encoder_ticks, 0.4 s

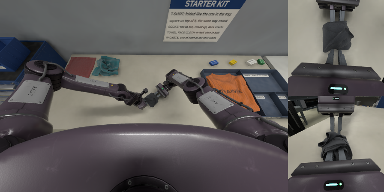R joints 59 4 -127 16 -56 88 165, 447 -71 23, -50 76 -41, 82 57 7, 14. L joints 75 28 -123 102 -20 -24 -92, 409 -12 28, 25 -43 -87, -87 -50 0, 13. Torso joints 843. Base. Head 0 63. Camera 120 0 713, 45 0 -89, 0 -100 0
2715,2090,599,2229,1416,3048,3923,14,2897,2365,645,3209,1819,1777,1003,13,843,0,0,2048,2047,2765

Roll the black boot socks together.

2715,2089,597,2229,1420,3051,3928,12,2896,2364,645,3208,1820,1777,1002,13,843,0,0,2048,2048,2765
